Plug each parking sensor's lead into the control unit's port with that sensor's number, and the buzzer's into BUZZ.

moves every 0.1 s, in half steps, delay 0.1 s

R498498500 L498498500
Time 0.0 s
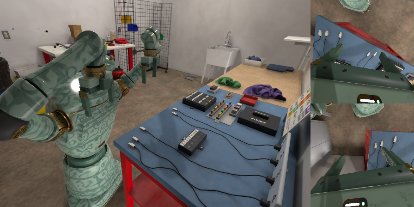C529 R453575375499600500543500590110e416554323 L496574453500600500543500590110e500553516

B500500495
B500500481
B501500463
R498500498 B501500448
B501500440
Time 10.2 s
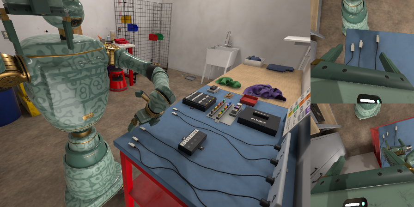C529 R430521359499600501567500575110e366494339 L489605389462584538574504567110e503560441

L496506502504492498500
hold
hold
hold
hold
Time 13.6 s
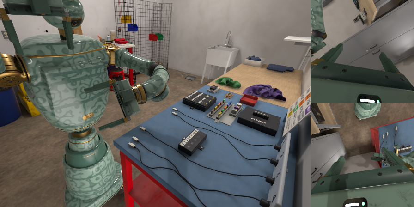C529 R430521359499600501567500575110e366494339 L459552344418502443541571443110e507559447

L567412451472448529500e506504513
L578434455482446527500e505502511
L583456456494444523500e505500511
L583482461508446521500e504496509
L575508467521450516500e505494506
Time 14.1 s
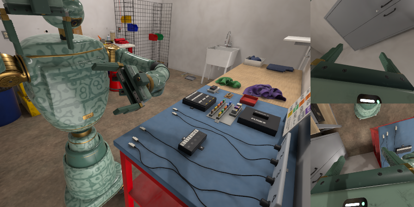C529 R430521359499600501567500575110e366494339 L478534331456474414551572453110e508558450

L567530473530454512500e504490504
L557550480538460508500e503486501
L545562491544468503500e501484502
L528574502551476499500e501480497
L518580513553482498500e502480499
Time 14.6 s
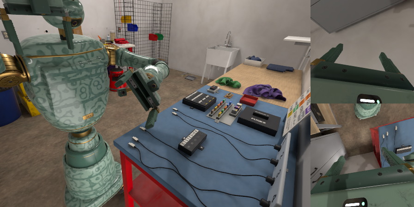C529 R430521359499600501567500575110e366494339 L493546325492504400555584499110e509554450

L509582522552486497500e502480499
L502576530551492495500e500478500
L495570538549496496500e499480498
L488562544547500495500e499480498
L487558546544504494500e500484500
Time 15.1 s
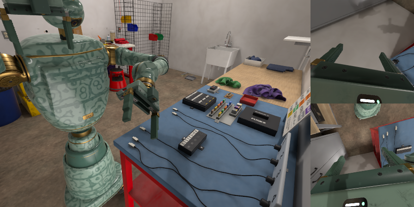C529 R430521359499600501567500575110e366494339 L495565331501545411556574538110e509550450

L487548545539508494500e499484498
L487538542535508494500e499486498
L488532539530508496500e499488498
L488524535525506496500e499490498
L491516527519506497500
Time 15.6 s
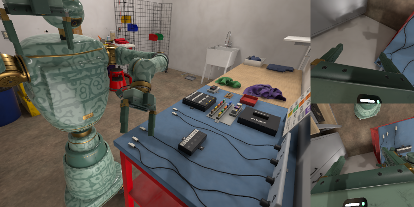C529 R430521359499600501567500575110e366494339 L491578344500574433563553557110e509546450

L494512519514506497500
L497506513
L496502506504500500500
L499500503
L500500500500500500500
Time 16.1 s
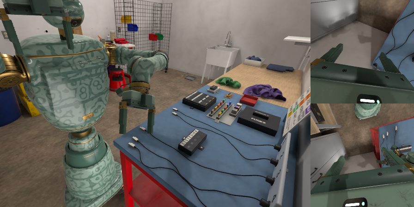C529 R430521359499600501567500575110e366494339 L490581348499580439566546560110e509545450

hold
L498498501500500500460
L497508513506502504460
L497522526516504505460
L497534539525504510460
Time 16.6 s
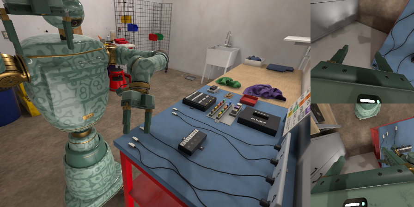C529 R430521359499600501567500575110e366494339 L490582349497582442565545561070e509545450

L495538547530506512460
L495542552535506512490
L495542552536506513500
L493542553534506514500
L495544554533508513500
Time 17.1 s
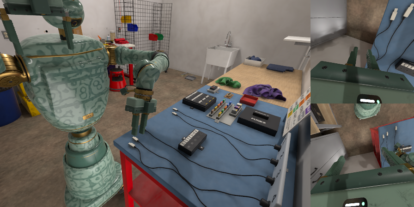C529 R430521359499600501567500575110e366494339 L489593362485594469564533569027e509546450

L495544554535508512500
L495542552536506513500
L494544550536506513500
L495544552535506512500
L495544552533506513500
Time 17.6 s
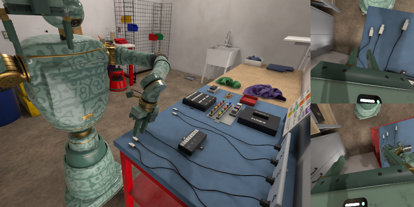C529 R430521359499600501567500575110e366494339 L488604375473596498566520573027e508548448

L495544552533506513500
L495546549533508513500
L495546547535508512500
L495536538528506511500
L497524526519502506500
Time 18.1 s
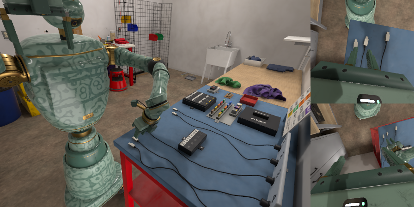C529 R430521359499600501567500575110e366494339 L486618389463587532569503572027e504555441

L500512513510502502500
L498504505
L498500501500500500500
hold
hold
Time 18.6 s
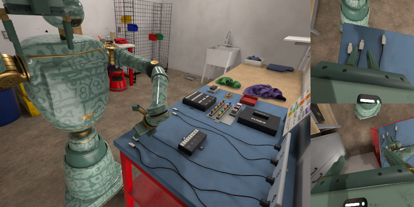C529 R430521359499600501567500575110e366494339 L486621391461584538570500571027e503556440

L492518506
L484534512500498500500
L481538516
L483532515500498500500
L487522511
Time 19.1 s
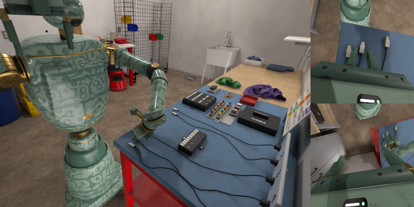C529 R430521359499600501567500575110e366494339 L483627394461584538569500572027e504560442

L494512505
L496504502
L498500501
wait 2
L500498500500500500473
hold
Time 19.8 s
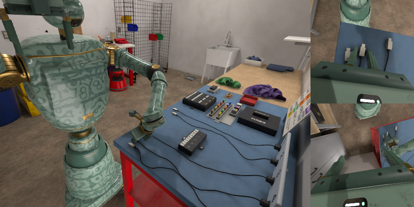C529 R430521359499600501567500575110e366494339 L482630395460584537569500573027e504562443

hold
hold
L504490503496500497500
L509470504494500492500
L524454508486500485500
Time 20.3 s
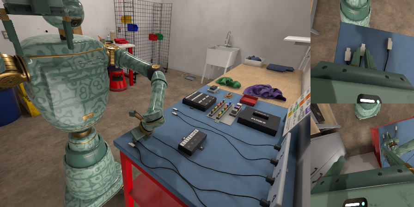C529 R430521359499600501567500575110e366494339 L483628395462585536569500573014e506559445

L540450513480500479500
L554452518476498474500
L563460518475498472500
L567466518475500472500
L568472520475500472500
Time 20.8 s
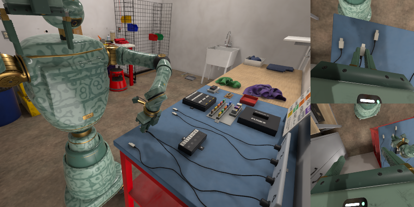C529 R430521359499600501567500575110e366494339 L494617398480596519568500573014e513551458

L571476521475500472500
L572478520474498470500
L572482518474498470500
L572484518475500472500
L573486517477500471500
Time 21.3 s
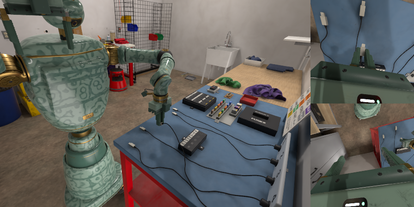C529 R430521359499600501567500575110e366494339 L513611403506600495567500574014e517548477

L574490514474498470500
L574490514474498470500
L573494513475500472500
L576494509474500470500
L576498509474500470500
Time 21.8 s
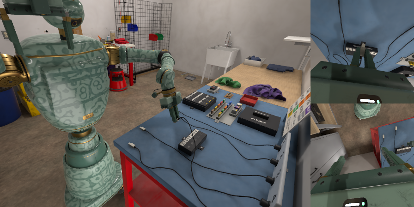C529 R430521359499600501567500575110e366494339 L535608407534589470567499574014e516553497

L576502505474500470500
L575506498474498470500
L573512490474498470500
L572516482472498471500
L558520478476500474500
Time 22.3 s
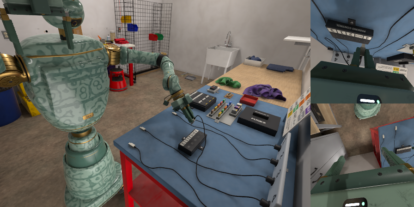C529 R430521359499600501567500575110e366494339 L556610407556568452566499575014e514561503

L538520479484500481500
L521516483490500489500
L507510492
hold
L500500500
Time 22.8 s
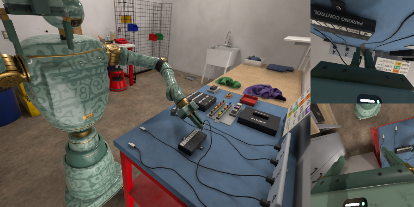C529 R430521359499600501567500575110e366494339 L564614403563555445566500575014e514566501

hold
hold
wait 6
L497506499496500497500
L497514499495500498500
L499516498
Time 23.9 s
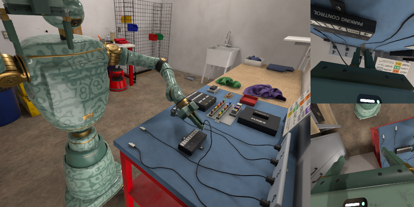C529 R430521359499600501567500575110e366494339 L564614402563554445566500575014e514566501

L499514498497500499500
L499512498
L498508501
L498508501
L498512501
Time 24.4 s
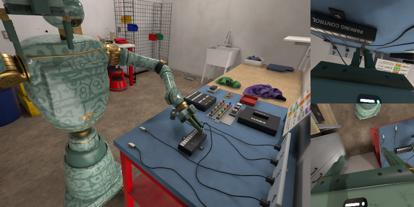C529 R430521359499600501567500575110e366494339 L564618402563553443566502575014e513569500

L498516501
L497520499
L497520499
L499522498
L499518498
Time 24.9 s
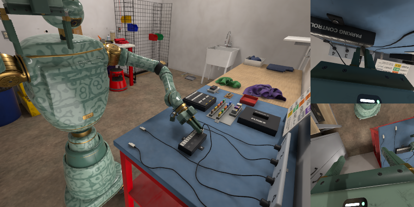C529 R430521359499600501567500575110e366494339 L564621402564551443565501576014e513571500

hold
hold
L499506498
L499498498e504486498
L499496498
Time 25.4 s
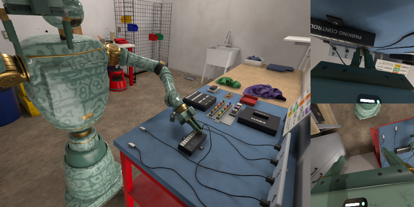C529 R430521359499600501567500575110e366494339 L564621402564552444566501576014e513570500

hold
hold
L497496499500500500510
L497496499500500500508
hold
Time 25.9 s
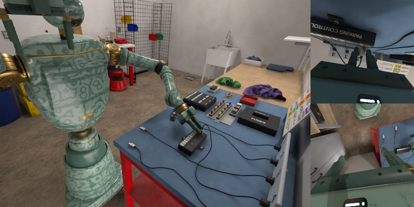C529 R430521359499600501567500575110e366494339 L564620402563553444566501575023e513569499

hold
L493492508
L479478520501500502500
L466468526507500510500
L459468525516500519500
